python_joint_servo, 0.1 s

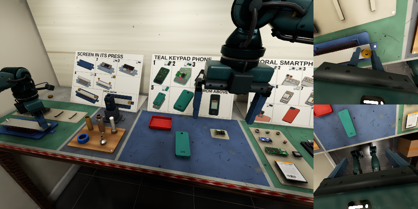R joints 120 29 -92 98 -62 98 -109, 407 -89 227, 0 0 -100, 0 -100 0, 110. L joints 110 64 -122 57 -75 83 142, 487 575 44, 1 0 -100, -45 -89 0, 32. Torso joints 266. Base. Camera 118 16 417, 84 15 -52, 18 -98 0
right.servo_j([2.100, 0.507, -1.613, 1.715, -1.080, 1.714, -1.907])
right.gripper.move(0.110)
left.servo_j([1.919, 1.117, -2.132, 0.989, -1.308, 1.442, 2.484])
left.gripper.move(0.032)
torso.move(0.266)
base.move(0.000, 0.000, 0.000)

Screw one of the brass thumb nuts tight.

right.servo_j([2.100, 0.505, -1.613, 1.714, -1.080, 1.714, -1.906])
left.servo_j([1.918, 1.117, -2.133, 0.989, -1.308, 1.440, 2.676])
left.gripper.move(0.016)
